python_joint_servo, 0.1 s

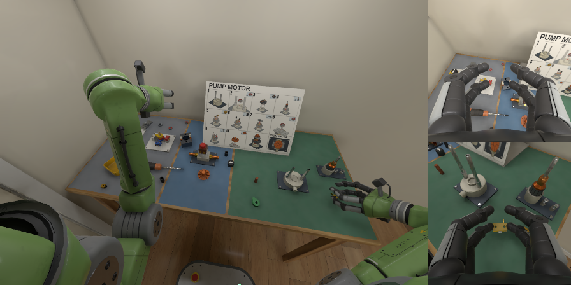R joints 57 -24 78 57 105 -137 65, 441 -400 56, 60 48 -64, 63 -78 0, 17, tips 18 -17 147, 18 17 147, -18 20 148, -18 -20 148. L joints 8 -16 87 88 47 -131 138, 550 262 314, 81 12 -57, 14 -99 0, 37, tips 18 26 147, 18 -27 147, -18 -27 147, -18 27 147. Torso joints 621. Base. Camera 110 11 626, 66 10 -74, 15 -99 0
right.servo_j([0.995, -0.421, 1.354, 1.002, 1.839, -2.397, 1.134])
right.gripper.move(0.017)
right.move_thumb(0.018, -0.017, 0.147)
right.move_index(0.018, 0.017, 0.147)
right.move_middle(-0.018, 0.020, 0.148)
right.move_ring(-0.018, -0.020, 0.148)
left.servo_j([0.134, -0.278, 1.519, 1.539, 0.823, -2.285, 2.403])
left.gripper.move(0.037)
left.move_thumb(0.018, 0.026, 0.147)
left.move_index(0.018, -0.027, 0.147)
left.move_middle(-0.018, -0.027, 0.147)
left.move_ring(-0.018, 0.027, 0.147)
torso.move(0.621)
base.move(0.000, 0.000, 0.000)

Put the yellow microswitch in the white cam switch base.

right.servo_j([0.995, -0.422, 1.354, 1.003, 1.839, -2.397, 1.134])
right.gripper.move(0.018)
right.move_middle(-0.018, 0.010, 0.145)
right.move_ring(-0.018, -0.010, 0.145)
